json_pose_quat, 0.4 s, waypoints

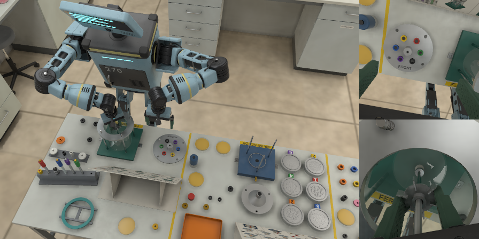R 350 11 167, -1 1 -100, 61 -79 -2, 40. L 389 278 315, 0 0 -100, 0 -100 0, 110. Base. Camera 1214 542 1539, -58 -11 -81, -20 98 0
{"right": {"position": [0.350, 0.011, 0.167], "rotation": [0.007, -0.946, -0.324, 0.003], "gripper": 0.040}, "left": {"position": [0.389, 0.278, 0.315], "rotation": [0.002, 1.000, 0.001, 0.001], "gripper": 0.110}, "base": [0.000, 0.000, 0.000]}

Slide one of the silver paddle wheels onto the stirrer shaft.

{"right": {"position": [0.350, 0.011, 0.165], "gripper": 0.030}, "left": {"position": [0.388, 0.278, 0.315]}}
